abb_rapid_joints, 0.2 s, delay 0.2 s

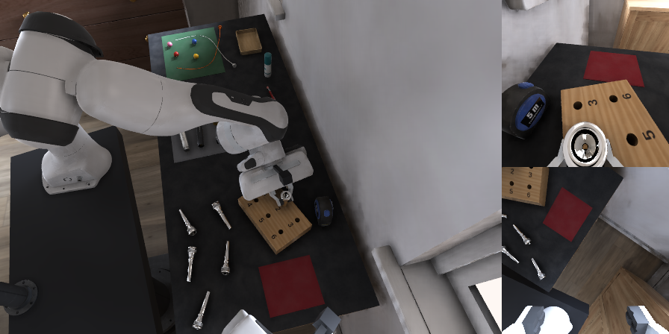R joints 37 -45 -40 156 -25 56 -188, 428 -368 1053, 12 12 -99, 43 -90 -6, 80. L joints 65 44 -42 113 111 67 45, 587 -34 846, 4 -85 -53, -100 -4 0, 14. Camera 411 -332 1630, 14 47 -87, 94 -35 -4
T_ROB_R: MoveAbsJ [37.4,-44.9,-40.3,155.6,-25.3,56.2,-187.5], vmax, fine, tool0;
T_ROB_R: g_MoveTo 80.0;
T_ROB_L: MoveAbsJ [65.4,43.6,-41.6,112.7,111.3,67.3,45.4], vmax, fine, tool0;
T_ROB_L: g_MoveTo 14.2;

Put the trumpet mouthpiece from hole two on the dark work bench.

T_ROB_L: MoveAbsJ [67.6,41.4,-44.2,113.9,109.9,67.4,47.2], vmax, fine, tool0;
T_ROB_L: g_MoveTo 0.0;
